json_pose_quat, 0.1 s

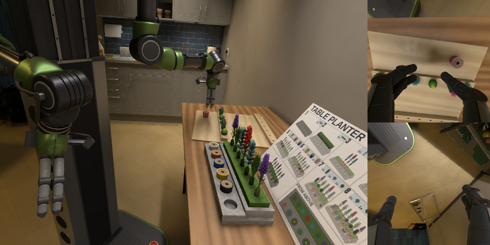R 137 -267 119, 7 -35 -93, 89 -40 22, 126, tips 0 -75 146, 12 74 147, -12 74 147. L 222 553 125, 1 -1 -100, -37 93 -1, 47, tips 0 32 145, 12 -31 146, -12 -31 147. Base. Camera 542 -451 453, -38 83 -40, 89 44 6
{"right": {"position": [0.137, -0.267, 0.119], "rotation": [0.170, 0.835, 0.519, -0.064], "gripper": 0.126, "thumb": [0.000, -0.075, 0.146], "index": [0.012, 0.074, 0.147], "middle": [-0.012, 0.074, 0.147]}, "left": {"position": [0.222, 0.553, 0.125], "rotation": [0.002, -0.190, 0.982, -0.005], "gripper": 0.047, "thumb": [0.000, 0.032, 0.145], "index": [0.012, -0.031, 0.146], "middle": [-0.012, -0.031, 0.147]}, "base": [0.000, 0.000, 0.000]}

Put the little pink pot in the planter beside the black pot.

{"right": {"position": [0.137, -0.266, 0.119]}, "left": {"position": [0.194, 0.612, 0.097], "rotation": [0.000, -0.188, 0.982, 0.003], "thumb": [0.000, 0.034, 0.145], "middle": [-0.012, -0.031, 0.146]}}
